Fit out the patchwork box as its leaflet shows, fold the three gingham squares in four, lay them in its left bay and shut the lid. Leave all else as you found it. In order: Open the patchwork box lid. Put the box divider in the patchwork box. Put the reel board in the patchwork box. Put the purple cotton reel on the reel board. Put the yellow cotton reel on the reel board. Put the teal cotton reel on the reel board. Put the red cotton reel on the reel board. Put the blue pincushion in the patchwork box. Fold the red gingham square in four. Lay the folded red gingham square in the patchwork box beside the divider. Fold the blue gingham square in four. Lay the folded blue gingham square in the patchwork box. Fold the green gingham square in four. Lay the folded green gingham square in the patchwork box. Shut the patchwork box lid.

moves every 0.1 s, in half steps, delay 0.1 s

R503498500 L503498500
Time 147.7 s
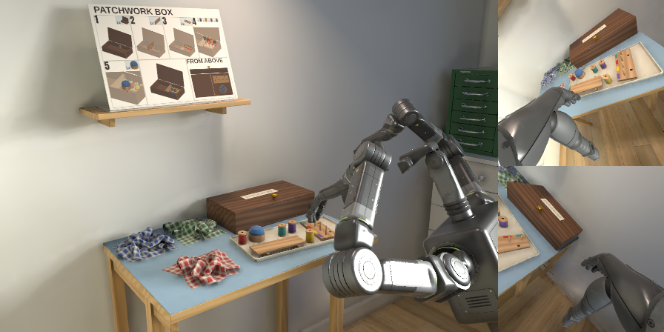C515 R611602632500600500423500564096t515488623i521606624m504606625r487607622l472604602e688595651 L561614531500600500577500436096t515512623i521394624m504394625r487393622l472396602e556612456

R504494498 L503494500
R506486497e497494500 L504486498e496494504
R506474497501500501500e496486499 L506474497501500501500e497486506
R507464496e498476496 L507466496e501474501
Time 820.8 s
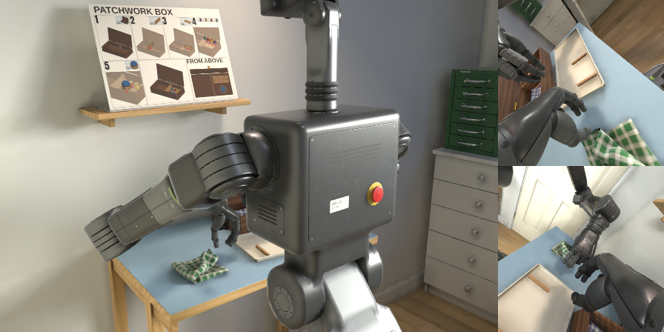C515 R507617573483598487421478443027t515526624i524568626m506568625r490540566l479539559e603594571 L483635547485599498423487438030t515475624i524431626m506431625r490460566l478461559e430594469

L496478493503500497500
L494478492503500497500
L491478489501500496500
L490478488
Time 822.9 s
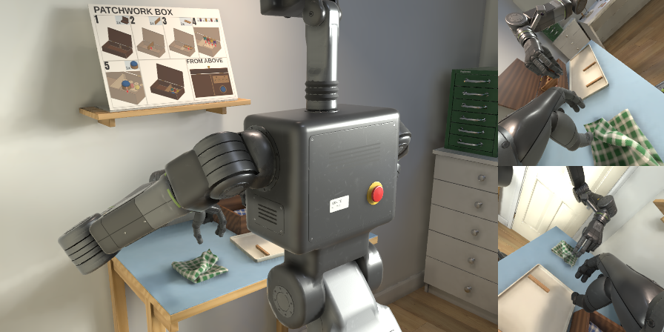C515 R507617573483598487421479443027t515526624i524568626m506568625r490540566l479539559e603593571 L473628542504599512422511438050t515485624i524421626m506421625r490460566l478461559e423593452

L483514495509500487500
L484516493509500487500
L486520495508500488500
L487524496507500490500
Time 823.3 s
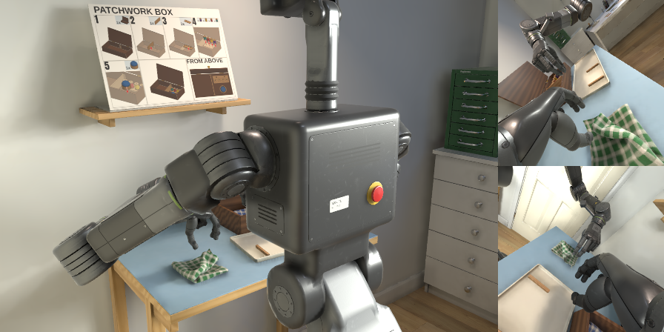C515 R507617573483598487421479443027t515526624i524568626m506568625r490540566l479539559e603593571 L470631541514597519424522439050t515485624i524421626m506421625r490460566l478461559e424595445

L489526498507500493500
L494528497505500494500
L500524497
L501518499
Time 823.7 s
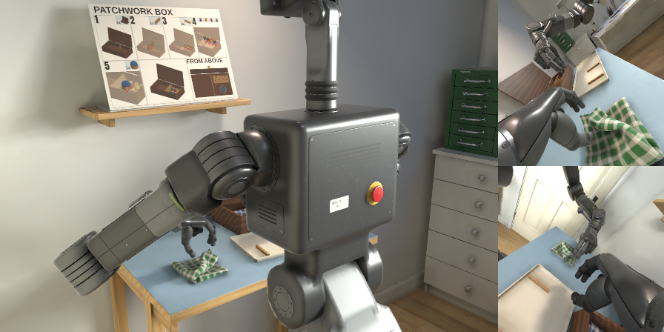C515 R507617573483598487421479443027t515526624i524568626m506568625r490540566l479539559e603593571 L468637541520595523426530440050t515485624i524421626m506421625r490460566l478461559e426598442

L503514497500500500500
L504508498
hold
L504500498
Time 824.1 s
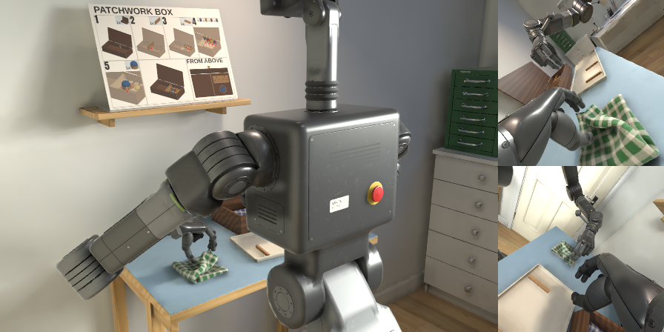C515 R507617573483598487421479443027t515526624i524568626m506568625r490540566l479539559e603593571 L468641541520595524426531440050t515485624i524421626m506421625r490460566l478461559e427599441

L507498498
L511498497
L513496495
L515496495
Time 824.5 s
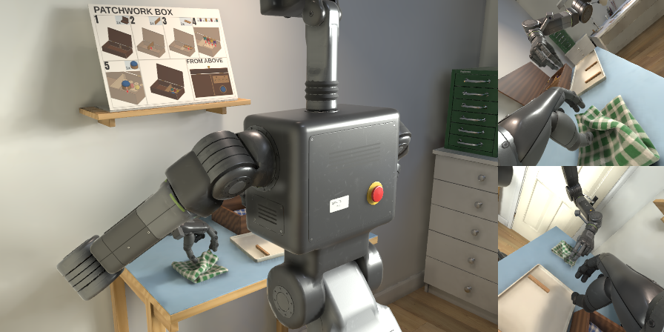C515 R507617573483598487421479443027t515526624i524568626m506568625r490540566l479539559e603593571 L469641541520595524426531440050t515485624i524421626m506421625r490460566l478461559e427599441

L515498495
L515498495
L514496494
L514496494
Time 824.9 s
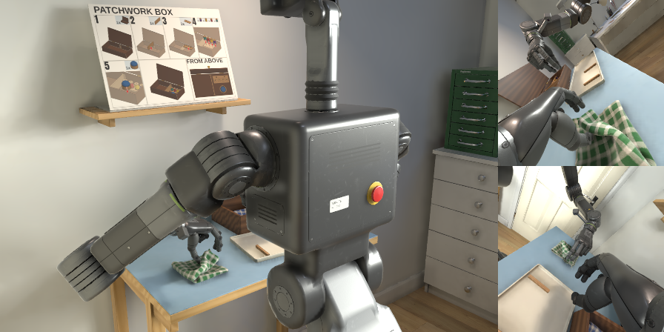C515 R507617573483598487421479443027t515526624i524568626m506568625r490540566l479539559e603593571 L472640540520595524426530440050t515485624i524421626m506421625r490460566l478461559e427600441

L513498495
L513496495
L514496494
L514496494
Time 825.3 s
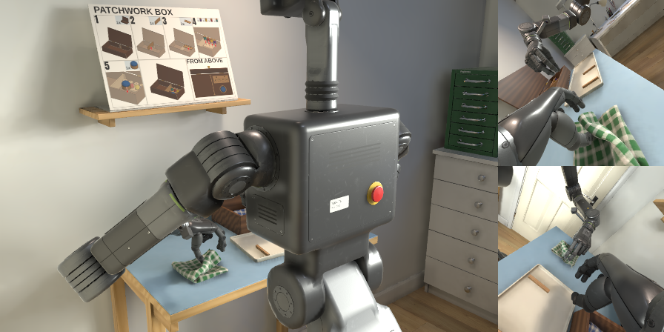C515 R507617573483598487421479443027t515526624i524568626m506568625r490540566l479539559e603593571 L475640539520595524426531440050t515485624i524421626m506421625r490460566l478461559e427600441

L514496494
L514494494
L514494494
L510494495
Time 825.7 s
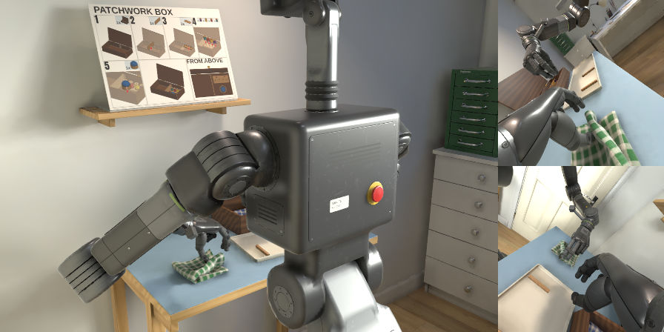C515 R507617573483598487421479443027t515526624i524568626m506568625r490540566l479539559e603593571 L478639538520595524426531440050t515485624i524421626m506421625r490460566l478461559e428600440

L507496496
L504496496
hold
hold
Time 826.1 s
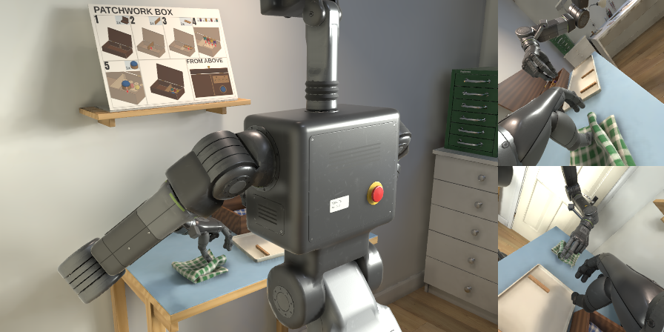C515 R507617573483598487421479443027t515526624i524568626m506568625r490540566l479539559e603593571 L480639538520595524426531440050t515485624i524421626m506421625r490460566l478461559e428600440

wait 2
L501498499
L503498497
L504496496
L507494493
L510492490
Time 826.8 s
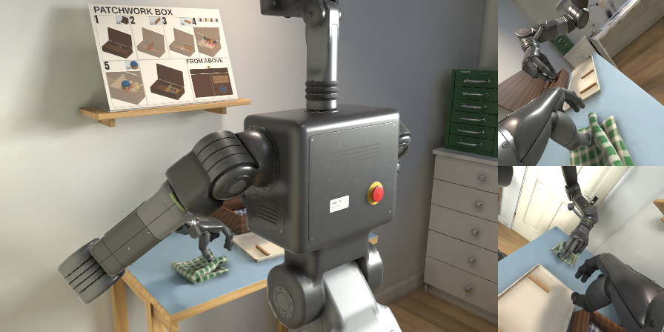C515 R507617573483598487421479443027t515526624i524568626m506568625r490540566l479539559e603593571 L480638537520595524426530440050t515485624i524421626m506421625r490460566l478461559e428600440

L511492488
L512492487
L514492485
L515492481
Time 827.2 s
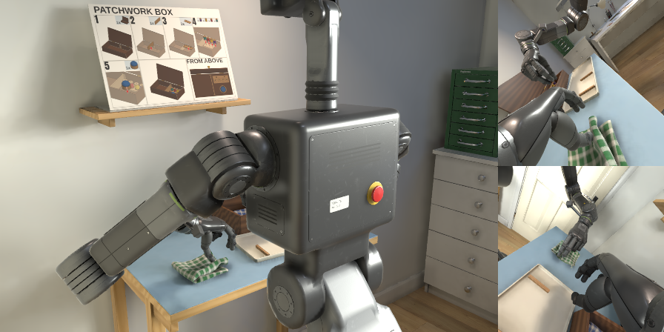C515 R507617573483598487421479443027t515526624i524568626m506568625r490540566l479539559e603593571 L482637536520595524426530440050t515485624i524421626m506421625r490460566l478461559e427600439

L515494481
L515494481
L513494480
L509492484
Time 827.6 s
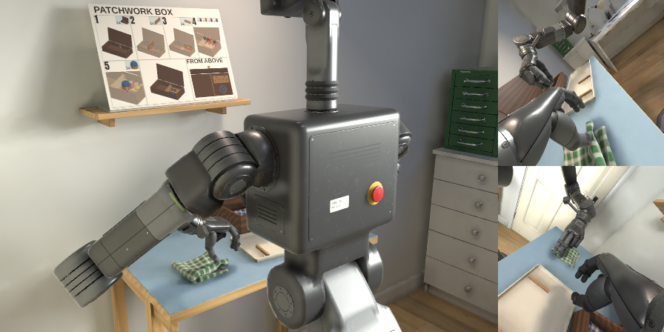C515 R507617573483598487421479443027t515526624i524568626m506568625r490540566l479539559e603593571 L485636532520595524426530440050t515485624i524421626m506421625r490460566l478461559e427600436

L507488487
L503482491499500501500
L498478493497500503500t500497500i500503500m500503500
L494474495497500503500i500501500m500501500e486484506
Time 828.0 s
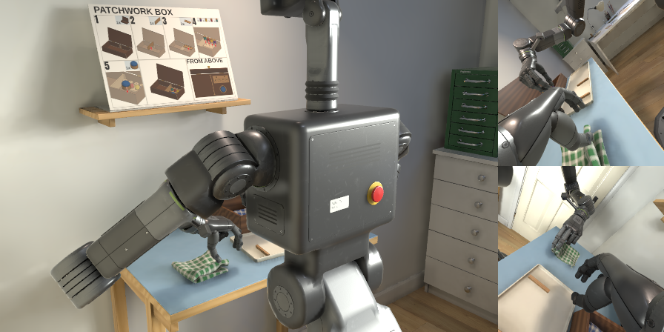C515 R507617573483598487421479443027t515526624i524568626m506568625r490540566l479539559e603593571 L487634529520595523426530440050t515485624i524421626m506421625r490460566l478461559e427599434

L494476495497500503500t500492499i500504499m500504499r500500499l500500499
L493480493497500503500t500499500i500501500m500501500r500500501l500500501
L491480495t500494500i500504500m500504500r500500499l501500500
L490482493497500503500t500501500i500501500m500501500r500500501
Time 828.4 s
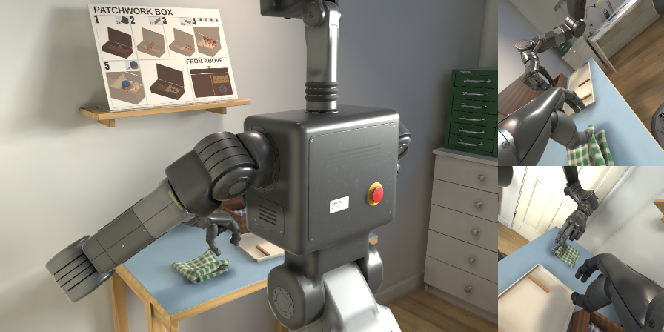C515 R507617573483598487421479443027t515526624i524568626m506568625r490540566l479539559e603594571 L485629528517596522425527440041t515480624i524424625m506424625r490460565l478461559e424596435

L487484493t500496500i500502500m500502500
L484486493500500503500t500502500
L484486493500500503500
L484486493497500503500
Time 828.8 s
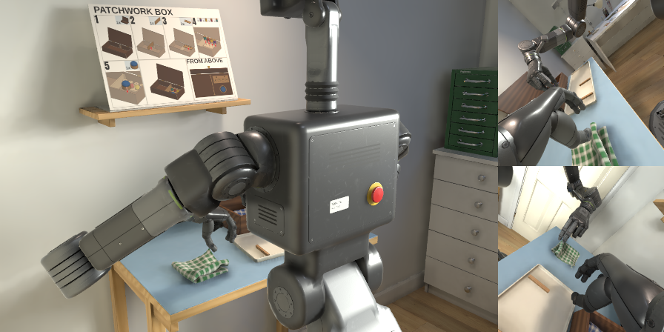C515 R507617573483598487421479443027t515526624i524568626m506568625r490540566l479539559e603594571 L483626526516597521425525439038t515478624i524426625m506426625r490460566l479461559e423594434

L481486494m500499500
L479488494499500501500
L477488492497500503500
L480490492
